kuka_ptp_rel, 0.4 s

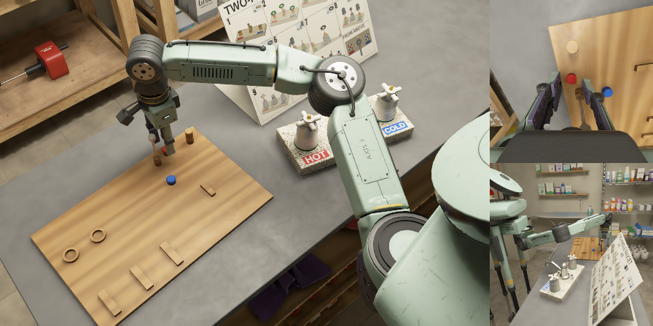R joints 40 111 -89 80 110 -95 146, 799 17 52, 0 0 -100, -96 26 0, 38. Torso joints 581. Base. Camera 172 435 943, 40 -44 -80, -75 -66 -1

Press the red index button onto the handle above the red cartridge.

PTP_REL {A1 0.07, A2 -0.68, A3 -0.35, A4 0.55, A5 -0.57, A6 0.61, A7 0.28}
